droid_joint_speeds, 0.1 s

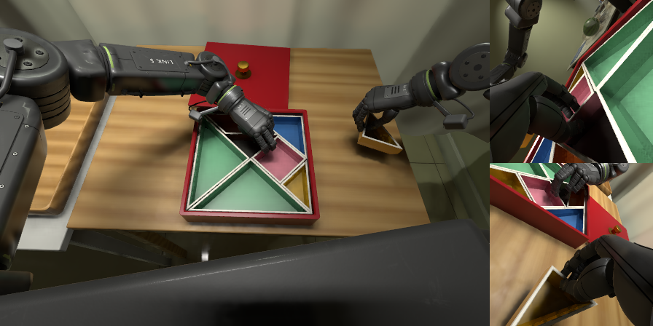R joints 110 94 -119 120 108 -54 -44, 388 -331 965, -1 -2 -100, 49 87 -2, 0, tips 13 34 103, 20 46 105, 5 46 104, -8 34 48, -18 35 44. L joints 90 8 -120 75 -8 64 56, 391 -101 931, -26 -41 -87, 77 46 -44, 8, tips 13 -29 103, 19 -50 104, 5 -51 104, -9 -36 47, -18 -35 43. Torso joints 736. Base. Head -9 62. Camera 117 -12 1387, 46 -7 -88, -16 -99 0

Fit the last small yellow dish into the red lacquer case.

[0.07, 0.02, 0.21, 0.04, 0.07, -0.23, 0.12, 1.00, 0.000, 0.000, 0.000, 0.000, 0.000, 0.000, 0.000, 0.000, 0.000, 0.000, 0.000, 0.000, 0.000, 0.000, 0.000, 0.27, 0.27, 0.09, 0.49, 0.10, -0.41, 0.29, 0.83, 0.000, 0.010, 0.010, 0.000, -0.010, 0.004, 0.000, 0.000, 0.000, 0.000, 0.030, 0.020, 0.000, 0.000, 0.010, -0.001, 0.000, 0.000, 0.00, 0.00, 0.00]
